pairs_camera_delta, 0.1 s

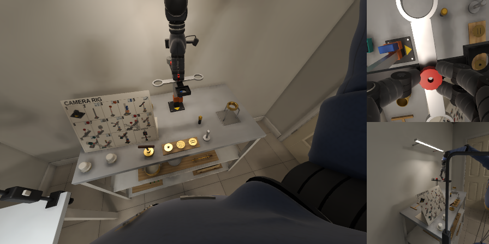R -23 -235 605, 1 62 78, 2 78 -62, 19, tips 0 -21 176, 15 20 178, -15 23 177. Base. Camera 661, 0 -62 -78

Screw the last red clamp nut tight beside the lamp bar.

position x=+0 y=+1 z=-2 rotation rx=+0.0 ry=+8.0 rz=+10.2 grip=-15 thumb thumb_x=+0 thumb_y=+25 thumb_z=-12 index index_x=+0 index_y=-21 index_z=-9 middle middle_x=+0 middle_y=-18 middle_z=-7 | base forward=+0 left=+0 turn_left=+0.0
